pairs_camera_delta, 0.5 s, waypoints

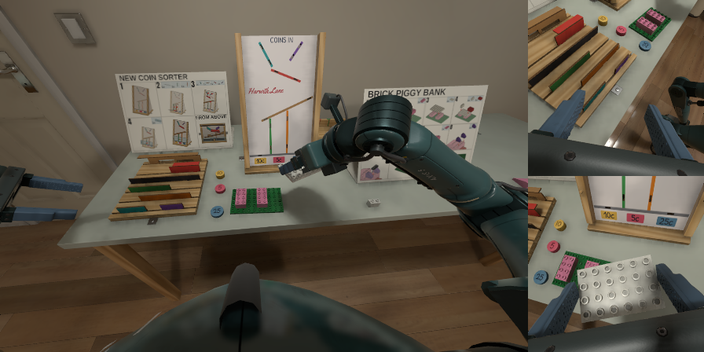R 92 -32 433, -32 17 93, 87 -34 36, 95. L -410 51 375, 65 21 73, 50 60 -62, 73. Base. Head -5 43. Camera 440, 0 -73 -68

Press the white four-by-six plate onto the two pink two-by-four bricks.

R: position x=-114 y=+43 z=+11 rotation rx=-0.3 ry=+14.5 rz=+13.9 grip=-10 | L: position x=+0 y=+0 z=+0 rotation rx=+0.0 ry=+0.1 rz=+0.0 | base forward=+0 left=+0 turn_left=+0.0
